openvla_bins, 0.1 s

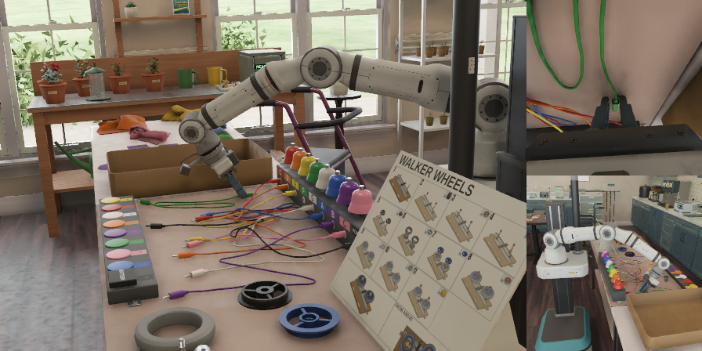R -60 46 1737, 54 77 34, -26 -23 94, 16. Base. Camera 1302, -4 -97 -26

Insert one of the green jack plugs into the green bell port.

130 127 128 128 128 128 38 128 128 128
